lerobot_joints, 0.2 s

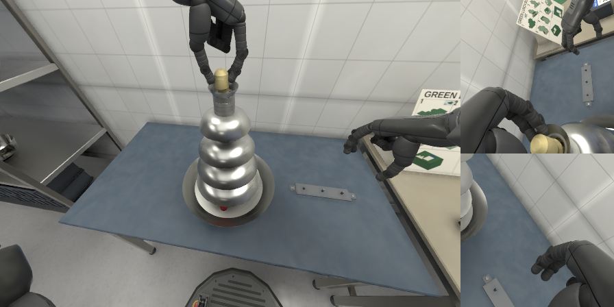R joints 133 73 -99 128 93 -71 32, 415 -238 293, 1 0 -100, 90 43 1, 65, tips 15 6 124, 24 86 126, 6 86 126, -10 41 66, -22 39 59. L joints 142 39 -93 94 126 -74 1, 433 82 455, 0 0 -100, -50 87 0, 21, tips 15 -26 124, 24 -62 125, 6 -63 126, -10 -43 56, -22 -42 51. Torso joints 197. Base. Head 10 39. Camera 147 14 561, 67 14 -73, 17 -98 -3
{"right_j1.pos": 132.6, "right_j2.pos": 72.8, "right_j3.pos": -98.7, "right_j4.pos": 127.6, "right_j5.pos": 93.4, "right_j6.pos": -70.9, "right_j7.pos": 32.5, "right_grip.pos": 68, "right_thumb_x.pos": 15.2, "right_thumb_y.pos": 6.4, "right_thumb_z.pos": 124.5, "right_index_x.pos": 24.2, "right_index_y.pos": 86.1, "right_index_z.pos": 125.6, "right_middle_x.pos": 6.1, "right_middle_y.pos": 86.4, "right_middle_z.pos": 125.5, "right_ring_x.pos": -10.0, "right_ring_y.pos": 40.6, "right_ring_z.pos": 65.7, "right_little_x.pos": -21.7, "right_little_y.pos": 38.8, "right_little_z.pos": 59.5, "left_j1.pos": 141.8, "left_j2.pos": 39.5, "left_j3.pos": -93.3, "left_j4.pos": 94.4, "left_j5.pos": 126.2, "left_j6.pos": -73.9, "left_j7.pos": 1.0, "left_grip.pos": 22, "left_thumb_x.pos": 14.5, "left_thumb_y.pos": -26.1, "left_thumb_z.pos": 124.4, "left_index_x.pos": 24.2, "left_index_y.pos": -61.9, "left_index_z.pos": 125.2, "left_middle_x.pos": 5.9, "left_middle_y.pos": -62.9, "left_middle_z.pos": 125.7, "left_ring_x.pos": -10.0, "left_ring_y.pos": -43.3, "left_ring_z.pos": 55.9, "left_little_x.pos": -21.7, "left_little_y.pos": -41.8, "left_little_z.pos": 50.7, "t1.pos": 197.3, "forward.pos": 0.0, "left.pos": 0.0, "turn_left.pos": 0.0, "pan.pos": 10.0, "tilt.pos": 39.1}

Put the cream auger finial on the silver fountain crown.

{"right_j1.pos": 132.6, "right_j2.pos": 72.8, "right_j3.pos": -98.7, "right_j4.pos": 127.7, "right_j5.pos": 93.4, "right_j6.pos": -70.9, "right_j7.pos": 32.5, "right_grip.pos": 68, "right_thumb_x.pos": 15.3, "right_thumb_y.pos": 6.1, "right_thumb_z.pos": 124.4, "right_index_x.pos": 24.2, "right_index_y.pos": 86.2, "right_index_z.pos": 125.6, "right_middle_x.pos": 6.1, "right_middle_y.pos": 86.2, "right_middle_z.pos": 125.6, "right_ring_x.pos": -9.9, "right_ring_y.pos": 40.4, "right_ring_z.pos": 65.0, "right_little_x.pos": -21.1, "right_little_y.pos": 39.2, "right_little_z.pos": 59.3, "left_j1.pos": 142.9, "left_j2.pos": 38.1, "left_j3.pos": -91.9, "left_j4.pos": 90.5, "left_j5.pos": 127.4, "left_j6.pos": -77.1, "left_j7.pos": 0.0, "left_grip.pos": 26, "left_thumb_x.pos": 14.5, "left_thumb_y.pos": -24.1, "left_thumb_z.pos": 124.4, "left_index_x.pos": 24.2, "left_index_y.pos": -64.9, "left_index_z.pos": 125.2, "left_middle_x.pos": 5.9, "left_middle_y.pos": -64.9, "left_middle_z.pos": 125.7, "left_ring_x.pos": -10.3, "left_ring_y.pos": -42.8, "left_ring_z.pos": 55.5, "left_little_x.pos": -21.3, "left_little_y.pos": -41.5, "left_little_z.pos": 50.9, "t1.pos": 197.4, "forward.pos": 0.0, "left.pos": 0.0, "turn_left.pos": 0.0, "pan.pos": 10.0, "tilt.pos": 39.1}
